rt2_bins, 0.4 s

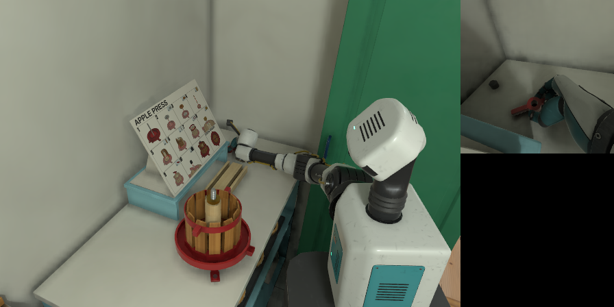R 394 -847 856, 56 -23 -80, -38 -93 0, 15, tips 15 25 124, 16 67 125, 6 44 68, -9 40 61, -19 36 57. Base. Camera 318 534 1727, 4 -84 -55, -100 -7 3

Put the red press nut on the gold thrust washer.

0 125 127 167 132 136 127 254 128 128 128 128 128 128 128 128 128 128 128 128 128 128 128 128 128 128
